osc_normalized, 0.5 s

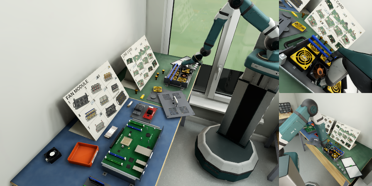R 237 -464 49, 0 -1 -100, 34 -94 1, 41, tips 15 8 125, 15 85 126, 6 43 74. Base. Camera 1393 148 832, -57 -54 -62, -69 72 0

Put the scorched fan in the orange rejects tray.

[-0.007, 0.007, -0.117, 0.000, 0.000, 0.000, 0.15, 0.000, 0.000, 0.000, 0.000, 0.000, 0.000, 0.000, 0.000, 0.000, 0.000, 0.000, 0.000]
